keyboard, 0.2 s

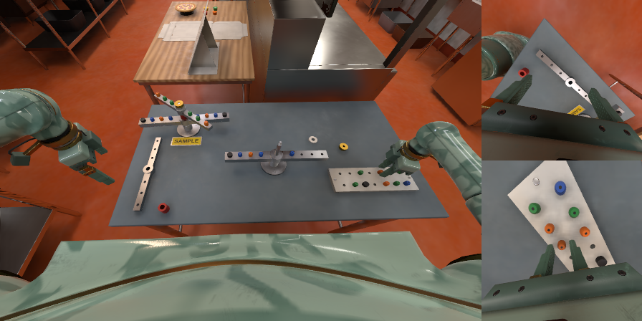R 560 579 301, 1 100 0, -32 0 -95, 30. L -403 430 241, 2 100 1, -52 0 85, 110. Base. Camera 617, 0 86 51, 100 0 0

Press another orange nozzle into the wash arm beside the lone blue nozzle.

R> d1 f6
